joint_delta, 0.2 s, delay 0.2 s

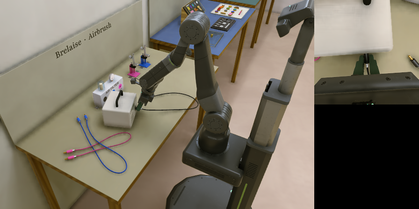R joints -8 27 111 14 21 -26, 487 19 52, 36 14 -92, 37 -93 0, 12. Torso joints 432. Base. Camera -162 957 998, 38 -67 -63, -87 -50 1

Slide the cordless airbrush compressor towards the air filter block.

R499498503499500502516 B500500500
